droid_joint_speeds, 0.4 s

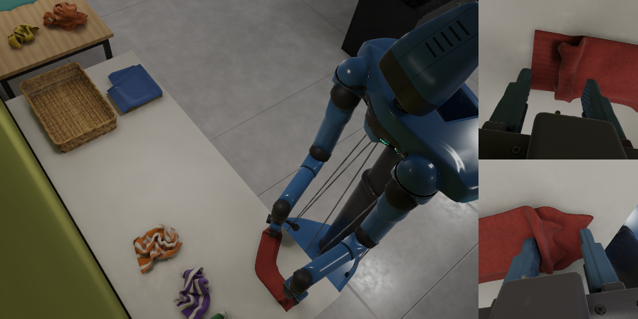R joints -38 -4 89 0 -85 74, 338 -13 826, 0 0 -100, -58 -82 0, 47. L joints 15 -8 98 0 -90 5, 374 298 852, 0 1 -100, 35 -94 0, 56. Torso joints 811. Base. Camera 845 631 2554, -22 -51 -83, -95 29 8

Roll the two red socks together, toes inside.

[0.01, -0.01, 0.05, 0.00, -0.03, -0.01, 0.53, -0.08, -0.15, 0.50, -0.03, -0.17, -0.29, 0.37, 0.000, 0.000, 0.000, 0.000]
